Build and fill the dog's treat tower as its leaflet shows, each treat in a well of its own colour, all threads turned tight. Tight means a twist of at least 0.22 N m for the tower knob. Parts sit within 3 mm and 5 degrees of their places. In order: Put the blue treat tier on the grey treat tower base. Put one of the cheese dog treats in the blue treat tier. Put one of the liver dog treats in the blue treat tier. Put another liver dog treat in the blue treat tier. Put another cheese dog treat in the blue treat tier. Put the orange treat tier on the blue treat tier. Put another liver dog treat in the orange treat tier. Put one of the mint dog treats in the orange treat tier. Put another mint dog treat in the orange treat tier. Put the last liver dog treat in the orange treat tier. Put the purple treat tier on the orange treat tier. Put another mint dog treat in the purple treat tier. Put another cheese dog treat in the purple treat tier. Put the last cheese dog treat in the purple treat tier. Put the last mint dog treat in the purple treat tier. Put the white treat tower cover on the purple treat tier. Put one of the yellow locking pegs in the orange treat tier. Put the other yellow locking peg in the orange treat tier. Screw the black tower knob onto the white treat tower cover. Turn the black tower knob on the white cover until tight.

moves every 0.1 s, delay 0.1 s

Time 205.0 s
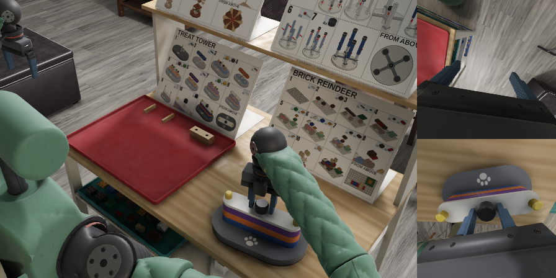C538 R540723462500600500595499467046e579694345 L343696596500600500414500552110e243695541

R499499499500450500500
R499499499500451500500e501498501
R500500499500466501500
R500499499500486501500
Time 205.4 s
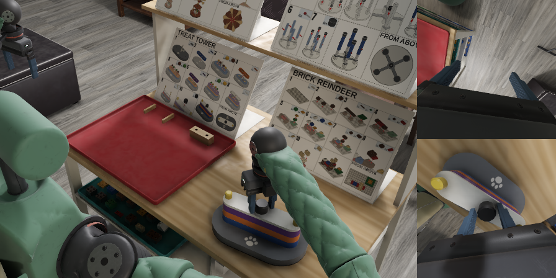C538 R540723462501600500592500539046e579694345 L343696596500600500414500552110e243695541

hold
R500499499501500500479
hold
hold
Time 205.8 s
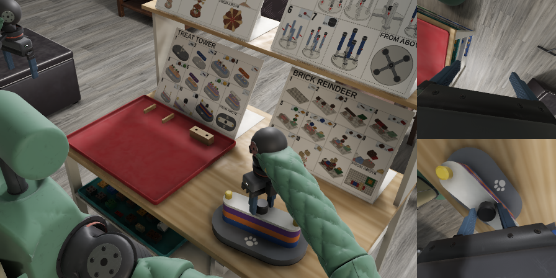C538 R540723462500600500587500550045e579694345 L343696596500600500414500552110e243695541

hold
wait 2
R500499499500506500500
R500499499500512500500
R500499499500514500500
